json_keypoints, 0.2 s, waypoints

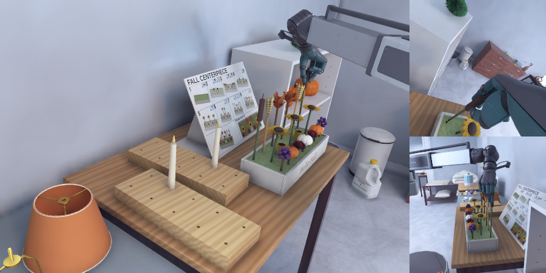R 349 -718 268, 0 0 -100, -71 -71 0, 9, tips 15 37 122, 23 63 123, 6 57 122, -8 30 73, -17 32 65. Base. Camera 509 574 579, 14 -89 -42, -98 -19 9
{"arm": {"points": [348.5, -718.3, 387.5, 358.7, -708.4, 267.5, 338.5, -728.6, 267.5], "thumb": [14.8, 36.6, 122.0], "index": [23.4, 63.5, 122.7], "middle": [6.3, 57.0, 122.1], "ring": [-8.1, 30.2, 72.7], "little": [-17.4, 31.6, 65.3]}, "base": [0.0, 0.0, 0.000]}

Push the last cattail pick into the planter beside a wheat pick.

{"arm": {"points": [348.6, -718.4, 393.0, 357.7, -709.6, 273.0, 339.7, -727.6, 273.0], "thumb": [15.4, 38.6, 121.4], "index": [23.0, 61.3, 122.3], "middle": [6.3, 57.1, 122.1], "ring": [-8.2, 30.0, 71.4], "little": [-16.7, 31.8, 65.8]}, "base": [-0.2, 0.1, 0.000]}
